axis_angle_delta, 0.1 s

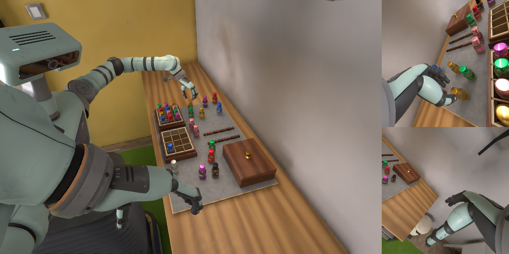R 336 -407 419, 0 0 -100, 100 0 0, 81, tips 13 -10 103, 18 89 104, 3 90 105. L 568 370 105, 0 0 -100, -76 66 1, 29, tips 12 -19 104, 18 -60 106, 3 -60 106. Base. Camera 360 -557 685, 16 75 -64, 96 -27 -7

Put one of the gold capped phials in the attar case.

right position: 0.0 0.0 0.0
left position: 0.0 0.0 -1.9; rotation: -0.65 -0.22 0.73 0.7; gripper: 1.8; thumb: 0.0 -0.5 0.0; index: 0.0 0.6 0.0; middle: 0.0 0.6 0.0
base: 0.0 0.0 0.0
